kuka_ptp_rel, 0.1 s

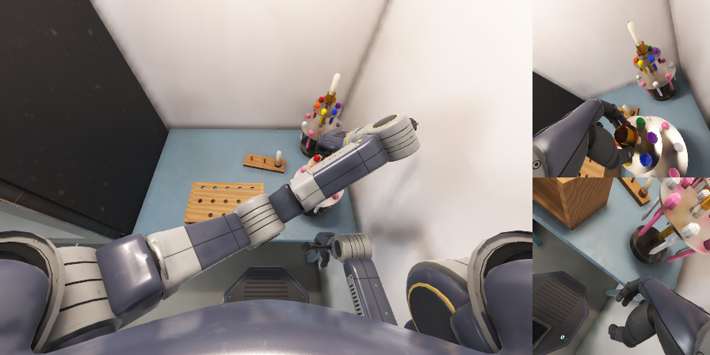R joints -4 -34 1 116 0 -69 4, 213 -191 63, -42 1 -91, 91 0 -42, 41, tips 15 19 124, 24 75 126, 7 74 125, -10 40 66, -22 39 60. L joints -53 58 -13 56 -27 -109 77, 451 -195 315, 0 -1 -100, -90 -44 0, 40, tips 15 -19 124, 24 -75 125, 6 -74 125, -10 -41 66, -22 -39 59. Torso joints 700. Base. Head 0 59. Camera 100 -3 786, 52 0 -86, 0 -100 0

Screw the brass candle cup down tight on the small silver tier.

R: PTP_REL {A1 0.00, A2 0.00, A3 0.06, A4 -0.01, A5 0.07, A6 0.01, A7 -0.06}
R: GRIP(40.7)
L: PTP_REL {A1 -0.03, A2 0.05, A3 -0.01, A4 -0.10, A5 0.01, A6 0.03, A7 0.04}
L: GRIP(38.0)
L: SET_thumb({thumb_x 0.0, thumb_y -2.1, thumb_z 0.0})
L: SET_index({index_x -0.5, index_y 2.5, index_z 0.0})
L: SET_middle({middle_x 0.0, middle_y 2.5, middle_z 0.0})
